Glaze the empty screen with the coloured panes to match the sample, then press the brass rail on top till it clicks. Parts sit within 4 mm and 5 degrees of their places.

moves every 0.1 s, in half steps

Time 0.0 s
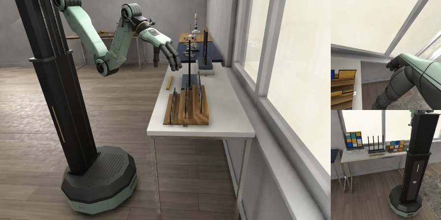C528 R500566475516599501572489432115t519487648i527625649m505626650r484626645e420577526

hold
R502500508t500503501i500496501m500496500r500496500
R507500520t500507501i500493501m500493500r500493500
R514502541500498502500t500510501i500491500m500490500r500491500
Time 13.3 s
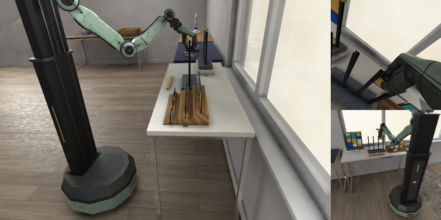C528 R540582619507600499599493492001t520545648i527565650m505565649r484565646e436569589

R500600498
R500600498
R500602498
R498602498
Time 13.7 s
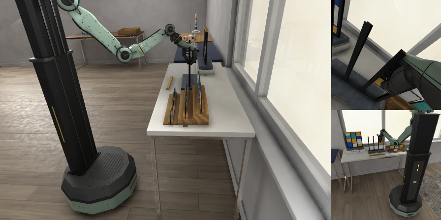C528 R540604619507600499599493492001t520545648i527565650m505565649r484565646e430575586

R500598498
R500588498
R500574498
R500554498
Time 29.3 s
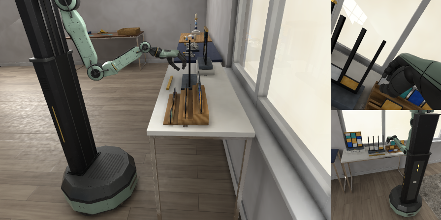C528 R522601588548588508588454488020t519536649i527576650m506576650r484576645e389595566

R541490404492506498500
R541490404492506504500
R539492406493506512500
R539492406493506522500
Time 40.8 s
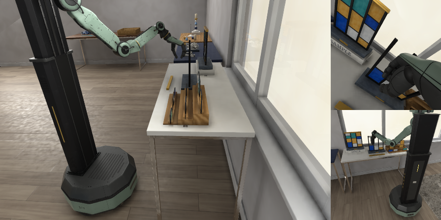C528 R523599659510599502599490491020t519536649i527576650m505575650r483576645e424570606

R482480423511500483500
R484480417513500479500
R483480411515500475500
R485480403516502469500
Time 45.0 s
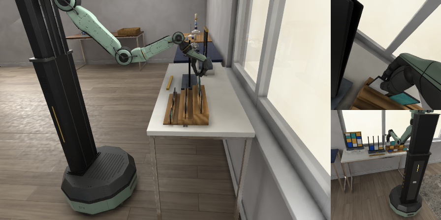C528 R551610575504600499599496484003t519543649i527565650m505566650r484567646e435574568

R500498500t502520494i499493497m500495498r500497499
R500488500t502520493i499491496m500494497r500496498
R500474500m501493497
R502450500t502518494m501493497
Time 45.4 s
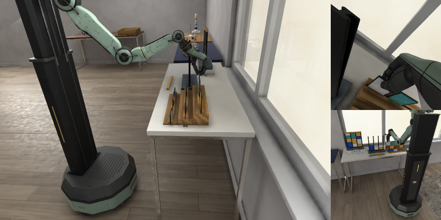C528 R551606575503600499599497484001t519546649i527565649m505566650r484567646e436574568

R502430504500502496500
R503418516501500486500i500489496r500499500
R503412526503498478500
R501416528502498470500
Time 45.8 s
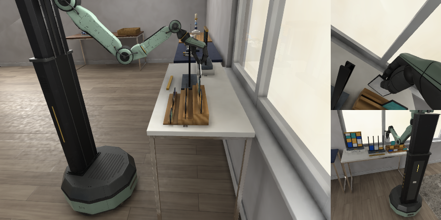C528 R552590578513599501598487484001t520546649i527566650m506565650r484565645e437573570

R497422526504498466500
R493426522504498466500r500498499
R489422521504498468500
R485416525505498472500
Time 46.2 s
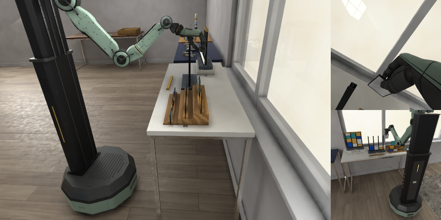C528 R552570584541591504591460485001t520546649i527566650m506565650r484564645e430578571

R481410529503496480500
R482406533502496496500
R482408539501498512500
R482420547497498526500
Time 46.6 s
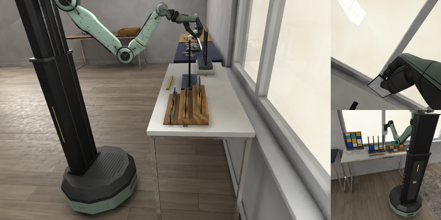C528 R548550592541591506591461486001t520546649i527566650m506565650r484564645e435573575

R483434555496498534500
R483448565494498536500
R484462571494498534500t500517494
R484478577494498530500
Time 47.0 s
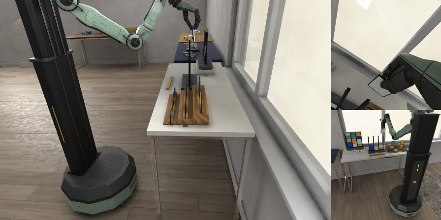C528 R543541607516599502598485489001t520546649i527566650m506565650r484564645e450556586

R486490577493498526500
R489506563495500516500
R492518544498500508500
R495522522
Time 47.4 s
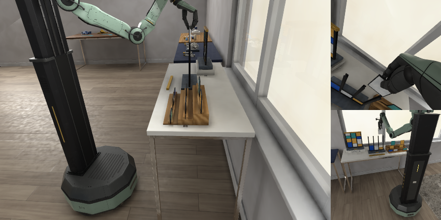C528 R540543619505600499599495489001t520546649i527566650m506565650r484564645e452549595

R498516504
R500510498
hold
hold
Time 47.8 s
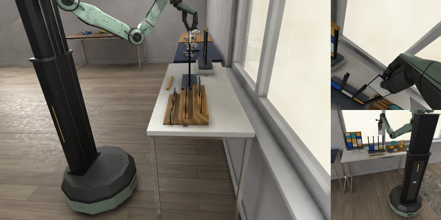C528 R540545619504600500599496489001t520546649i527566650m506565650r484564645e451550595

hold
Rt499517494m500494497r501500500
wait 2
R498502498500496500500
R498504498500494500500
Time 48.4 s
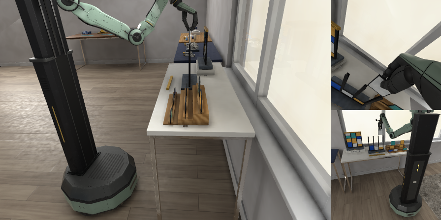C528 R540545619505600500599495491001t520546649i527566650m505565650r484565645e451550595

R498506498500492500500
R500508498498492500500
R500512498500494500500
R498516498500494500500
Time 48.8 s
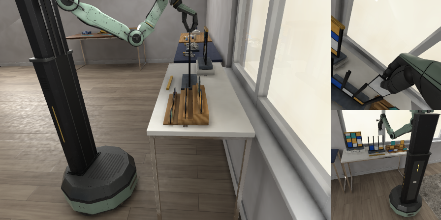C528 R540547619505600500600495496001t520546649i527566650m505565650r484565645e450552593

R498520498
R498524500500500500500
R500540500500502500500
R500560500500504500500
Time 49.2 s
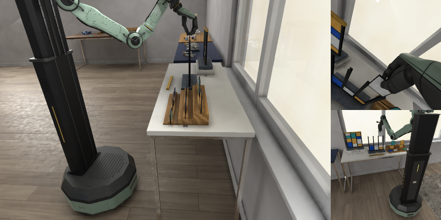C528 R540554619505600500600495497001t520546649i527566650m505565650r484565645e448556592

R500580500500506500500
R500594500500506500500
R500600498
R500600498
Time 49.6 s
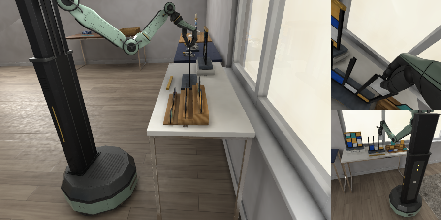C528 R540573619504600499600496494001t520546649i527566650m505565650r484565645e441565590

R500602498
R500598500
R500588500
R500574498
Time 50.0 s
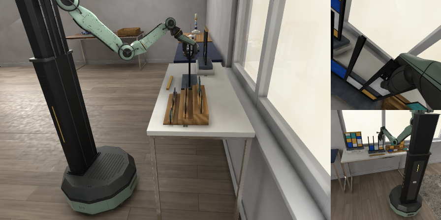C528 R540595619504600499600496494001t520546649i527566650m505565650r484565645e434572587

R500554498
R500536500t499513495i500492497m500495497
R498522500t500504499i500497499m500498499r499500500
R500512498t500499500i500501500m500501500r500501500
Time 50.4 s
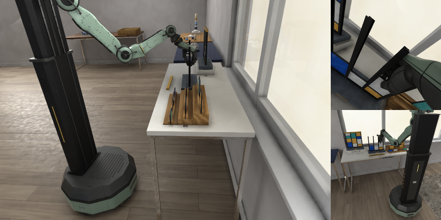C528 R540604619504600499600496494001t520545649i527566650m505565650r484565645e431574586

R500504498
Ri500501500m500501500r501501500
Rt500499500i500501500m500501500r500502500
R500500500t500497500i500503500m500503500r500504500
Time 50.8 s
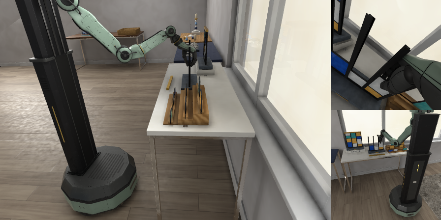C528 R540605619504600499600496494005t520543649i527568650m505567650r485567645e431575586

Rt500494500i500507500m500507500r500507500
Rt500493500i500508500m500508500r500508500
Rt500496500i500505500
Rr499503500
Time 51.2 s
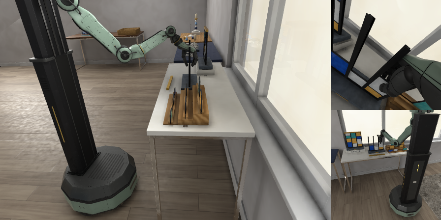C528 R540605619504600499600496494020t520537649i527576650m505575650r484576645e431575586

R500498500
R500488500
R498472500
R488454501
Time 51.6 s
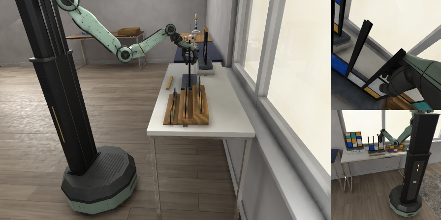C528 R540601619505600499600495494020t520536649i527576650m505576650r484576645e431574586

R476442501
R452450505
R432466506
R426478506
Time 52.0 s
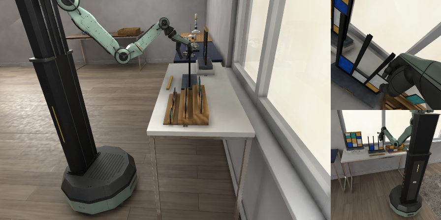C528 R530592619505600500600495493020t520536649i527576650m505576650r484576645e427577587

R432484500
R449492481500500500500
R468498456502500496500
R478504427503500488500
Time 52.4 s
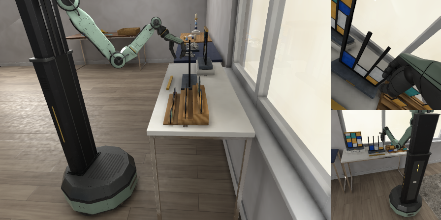C528 R519589613509600501599491493020t520536649i527576650m505576650r484576645e419582584

R483508407507500480500
R487508399507502472500
R489508398506502466500
R491510400504502466500
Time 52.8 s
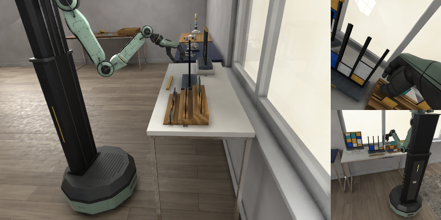C528 R517590592531595506595470492020t520536649i527576650m505576650r484576645e403592571

R497512398500504466500
R505512398496506470500
R513512397495506478500
R525510399493506488500
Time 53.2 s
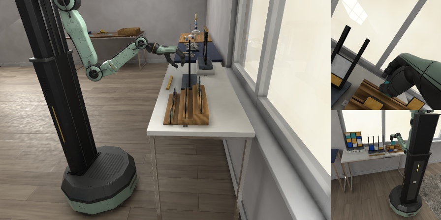C528 R518592572547588503588453490020t520536649i527576650m505576650r484576645e388595564

R535508402492506494500
R537508402492506496500
R535508402492506498500
R535506400492506506500
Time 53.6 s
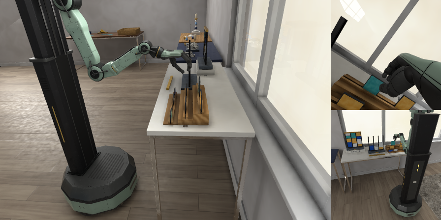C528 R527594547549587496586451489020t520536649i527576650m505576650r484576645e393594560

R535504400495506514500
R535504402497506522500
R537506404500506530500
R535504408502504534500
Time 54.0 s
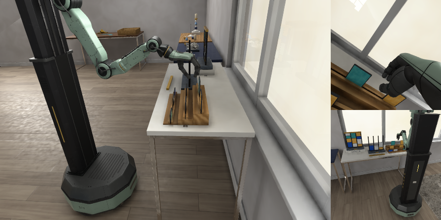C528 R535596525531595494594468486020t520536649i527576650m505576650r484576645e410589552

R533504412504502536500
R531508412506502534500
R531510410508502530500
R526512423505502522500
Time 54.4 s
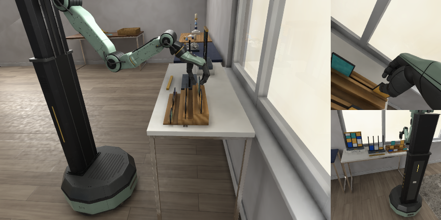C528 R541598506507600499598492484020t520536649i527576650m505576650r484576645e430575539

R519512439503502512500
R512514461
R505512480500500500500
R502506494
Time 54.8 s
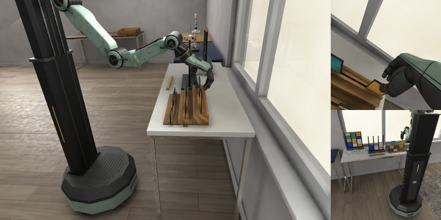C528 R543601499503600500599497484020t520536649i527576650m505576650r484576645e435569533

hold
hold
hold
hold
R502510500
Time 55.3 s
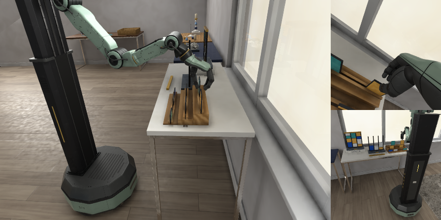C528 R543601499504600499599496484020t520536649i527576650m505576650r484576645e435569533

R504520500
R504530500
R502536498t500504500i500499500m500498500r500499500
R500530500t500507500i500496500m500495500r500496500
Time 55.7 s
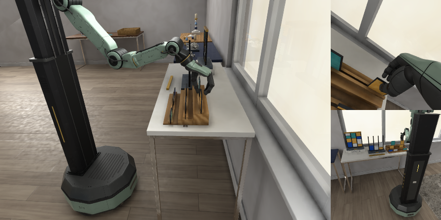C528 R543608498503600500599497484017t520539649i527575650m505575650r484576645e434570534

R500518500i500496500m500495500
R500508500t500506500i500495500m500495500r500496500
Rt500506500i500495500m500495500r500496500
Rt500506500i500495500m500495500r500496500
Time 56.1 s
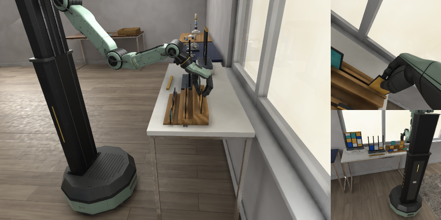C528 R543610498504600500599496484005t520545649i527569650m505569650r484571645e434570534

Rt500501499i500495500m500499499r500495500
Ri500495500r500501500
Rt500508498i500499499m501497499r500499500
R500498500t501516496i500497498m501495499
